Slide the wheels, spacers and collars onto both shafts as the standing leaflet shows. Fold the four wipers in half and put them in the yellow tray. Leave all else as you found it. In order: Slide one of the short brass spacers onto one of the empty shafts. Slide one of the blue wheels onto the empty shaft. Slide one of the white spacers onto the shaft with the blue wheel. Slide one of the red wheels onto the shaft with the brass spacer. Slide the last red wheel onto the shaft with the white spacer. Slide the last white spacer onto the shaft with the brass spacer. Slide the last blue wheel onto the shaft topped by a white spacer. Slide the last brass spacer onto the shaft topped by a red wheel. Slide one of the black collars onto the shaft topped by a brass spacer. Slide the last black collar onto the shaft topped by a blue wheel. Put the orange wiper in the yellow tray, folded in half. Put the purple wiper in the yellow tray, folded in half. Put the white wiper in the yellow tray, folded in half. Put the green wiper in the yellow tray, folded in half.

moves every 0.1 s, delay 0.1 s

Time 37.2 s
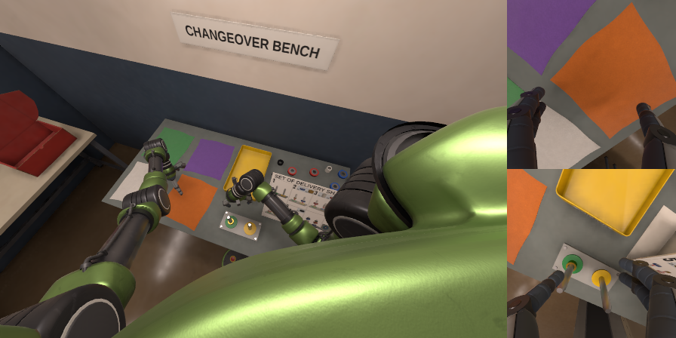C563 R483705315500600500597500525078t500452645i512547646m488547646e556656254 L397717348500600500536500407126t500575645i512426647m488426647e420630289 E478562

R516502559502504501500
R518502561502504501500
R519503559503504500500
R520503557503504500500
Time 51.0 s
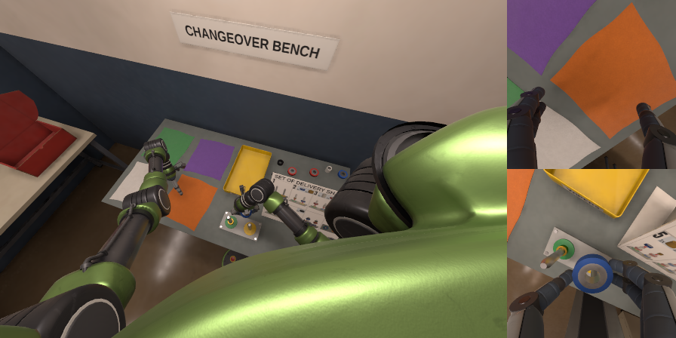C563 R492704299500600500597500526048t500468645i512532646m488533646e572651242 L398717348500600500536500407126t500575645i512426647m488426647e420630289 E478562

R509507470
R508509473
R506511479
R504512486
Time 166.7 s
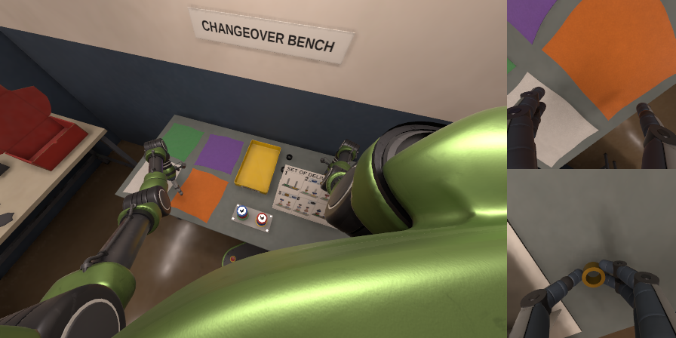C563 R612733364503600505563494578023t500480644i512519646m488521646e577641309 L397717348500600500536500407126t500575645i512426647m488426647e420630288 E478562

R466476543505514500500m500489497
R458479539505514501500
R454480534505514500500
R449480526505514501500
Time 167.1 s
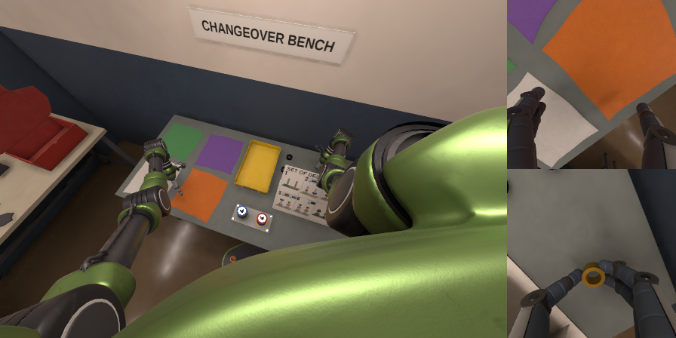C563 R600726378504599510575490566022t500480644i512519646m488521646e572641312 L397717347500600500536500407126t500575645i512426647m488426647e420630288 E478562

R446480519504514502500
R443481513503513503500
R442482511502513503500
R441483509501512504500
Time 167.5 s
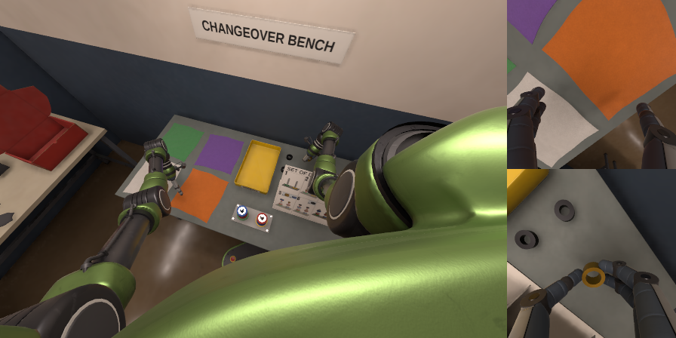C563 R582720385504599513584489553022t500480644i512519646m488521646e563646308 L398717348500600500536500407126t500575645i512426647m488426647e420630288 E478562

R441484508501512504500
R441485507501512504500
R440486506501512504500
R440485505501513504500
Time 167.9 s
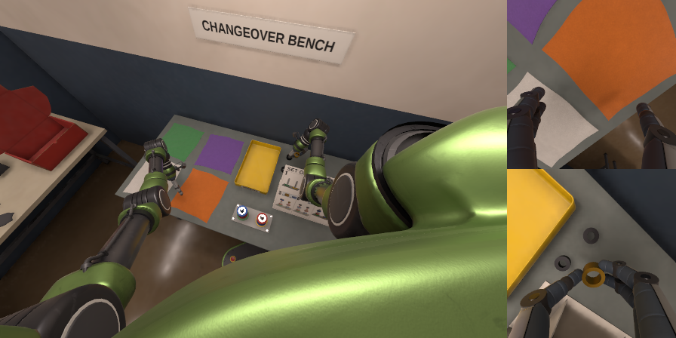C563 R562715389503599513591492540022t500480644i512519646m488521646e556649304 L398717348500600500536500407126t500575645i512426647m488426647e420630288 E478562

R440485503501513504500
R440485499500512504500
R441486494500509504500
R444487484499506503500
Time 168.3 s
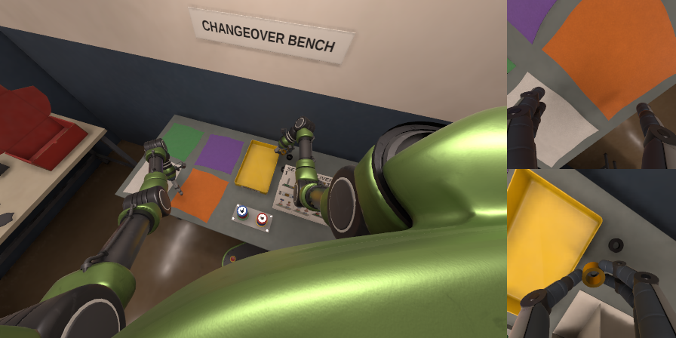C563 R541710390501599513596496527022t500480644i512519646m488521646e550651301 L398717348500600500536500407126t500575645i512426647m488426647e420630288 E478562

R447489474498504502500
R451490464497503501500
R455491459497502501500
R458492454497502501500
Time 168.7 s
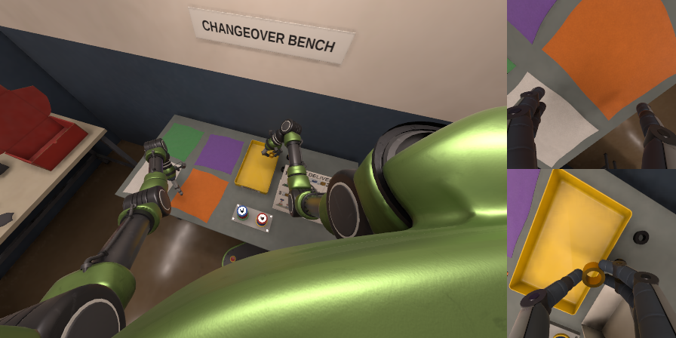C563 R526707382500599510597498523022t500480644i512519646m488521646e547653294 L398717347500600500536500407126t500575645i512426647m488426647e420630288 E478562

R462493452497502501500
R465494449497502501500
R470495447497502501500
R476496443
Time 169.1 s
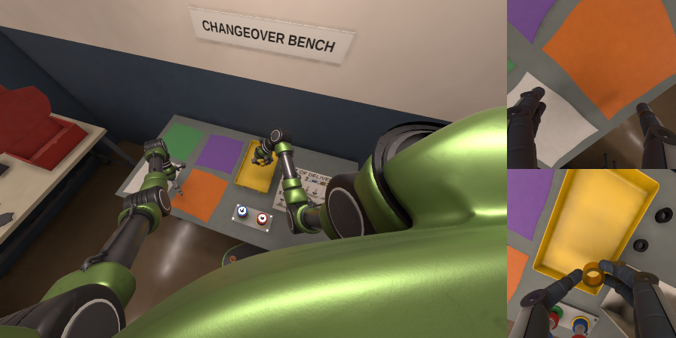C563 R511705364499600507598499520022t500480644i512519646m488521646e545657278 L398717348500600500536500407126t500575645i512426647m488426647e420630288 E478562

R483496441497500500500t500510497i500492498m500488496
R490497439497499500500
R497497439497498499500
R503498438497498499500
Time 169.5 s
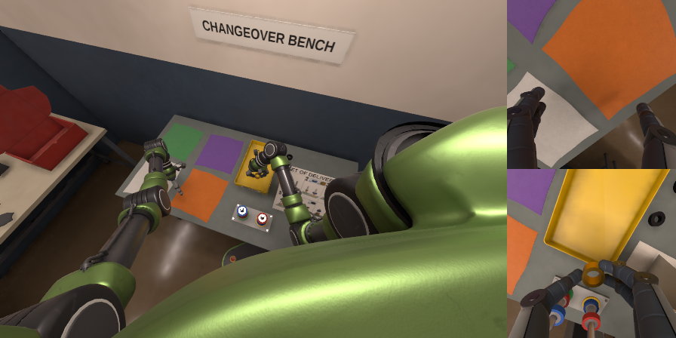C563 R506704344500600504598500521022t500480645i512518646m488521646e548658262 L398717348500600500536500407126t500575645i512426647m488426647e420630288 E478562

R507498438497497499500
R509498438497497499500
R510499439497497499500
R509499439
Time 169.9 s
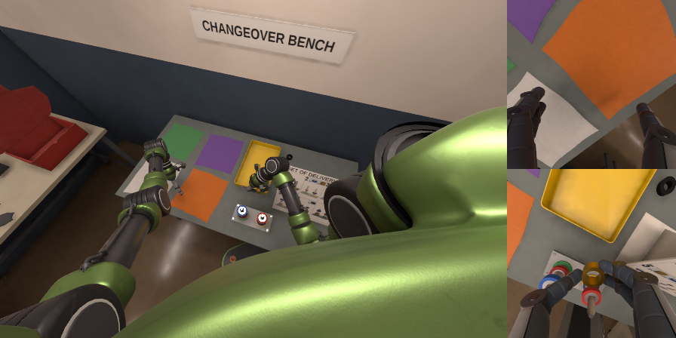C563 R508704323501600501597499524022t500480645i512518646m488521646e554655246 L398717348500600500536500407126t500575645i512426647m488426647e420630289 E478562

R509500440498498499500
R507503445
R506506453
R504508464499500500500
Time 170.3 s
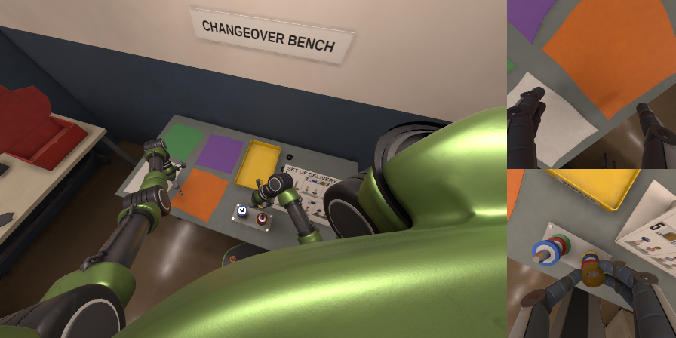C562 R510705305502600500597498526022t500480645i512518646m488521646e563649231 L398717348500600500536500407126t500575645i512426647m488426647e420630289 E478562

R503507474
R502505484
hold
hold
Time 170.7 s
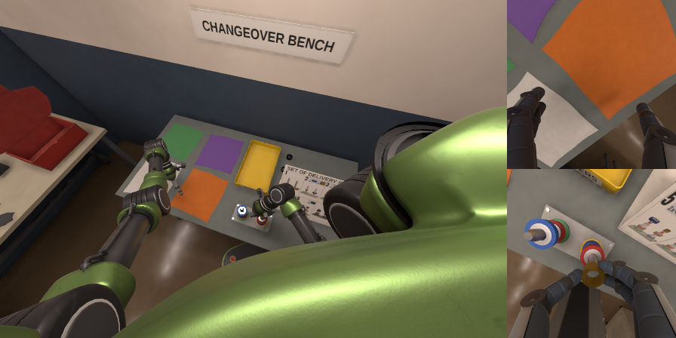C563 R511707298502600499597498525022t500480645i512518646m488521646e568646227 L398717348500600500536500407126t500575645i512426647m488426647e420630289 E478562

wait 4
R501500499
hold
hold
hold
R501502499502499500500
R502505499503499500500
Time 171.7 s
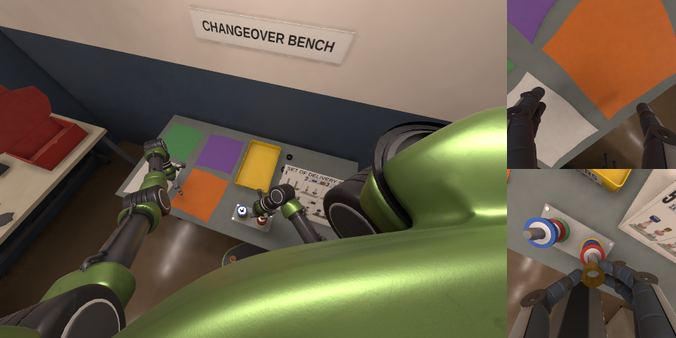C563 R511707298502600499597498526022t500480645i512518646m488521646e568646226 L398717348500600500536500407126t500575645i512426647m488426647e420630289 E478562

R502507499
R501506499
R500506499
R500506499
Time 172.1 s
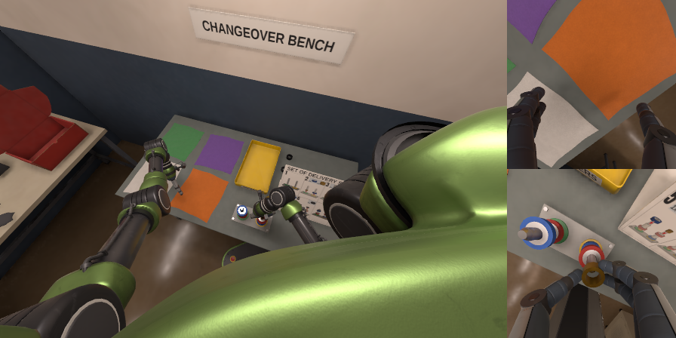C562 R512709298502600501596498526022t500480645i512518646m488521646e569646226 L398717348500600500536500407126t500575645i512426647m488426647e420630289 E478562

R500507499
R500508499
R501509499
R501510499
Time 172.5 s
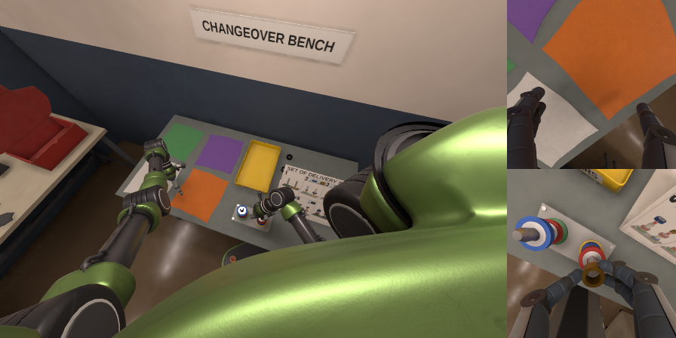C563 R511712298502600501596498526022t500480645i512518646m488521646e569646226 L398717348500600500536500407126t500575645i512426647m488426647e420630289 E478562

R501512499
R501515499
R501517498
R501517499
